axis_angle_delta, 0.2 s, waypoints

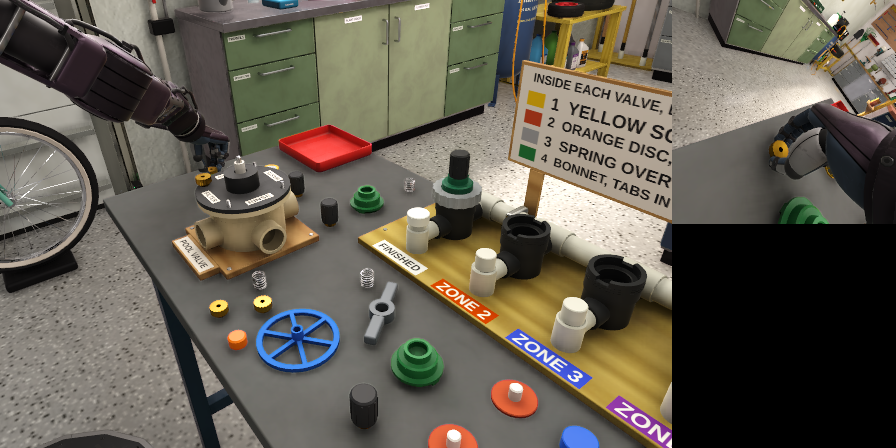R 568 16 15, 0 0 -100, 98 22 0, 17, tips 12 23 104, 20 53 105, 5 53 105, -9 36 47, -18 35 43. Base. Camera -16 -810 471, 65 54 -53, 62 -78 -5

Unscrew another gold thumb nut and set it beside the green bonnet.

position: 0.1 -0.2 0.1; rotation: -0.48 -0.66 0.57 0.7; gripper: 0.3; thumb: 0.1 1.0 -0.3; index: 0.0 -0.4 -0.1; middle: 0.0 -0.6 -0.3; ring: 0.0 0.0 0.0; little: 0.0 0.0 0.0
base: 0.0 0.0 0.0
